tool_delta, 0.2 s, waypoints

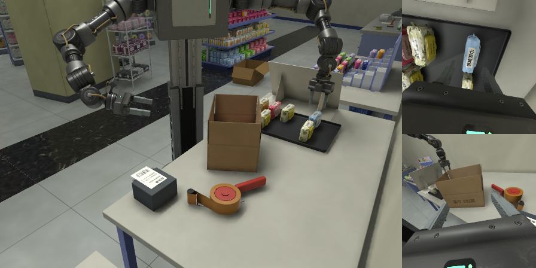R -203 447 995, 97 21 8, 8 0 -100, 99. L 596 573 1324, -1 100 0, 75 1 -67, 60. Base. Camera 1494, 0 49 87, 100 0 0

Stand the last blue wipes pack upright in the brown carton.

R500500499500500500500 L503502505499500500500 B500500500
